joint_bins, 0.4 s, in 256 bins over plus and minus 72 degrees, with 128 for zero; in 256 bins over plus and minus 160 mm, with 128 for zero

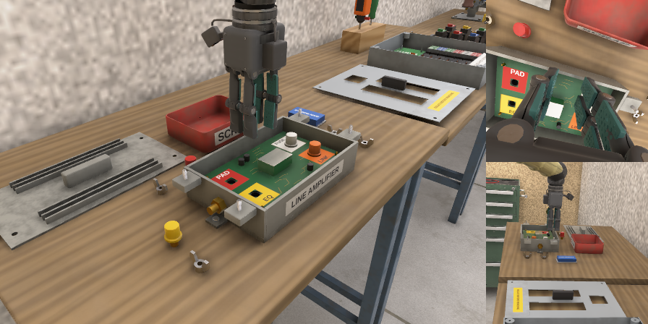R joints 138 39 43 101 -56 -73 54, 739 -238 89, 0 0 -100, -21 -98 -1, 36. Torso joints 454. Camera 466 253 352, 44 -73 -52, -86 -51 -1

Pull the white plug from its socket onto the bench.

136 139 123 138 124 126 128 83 127
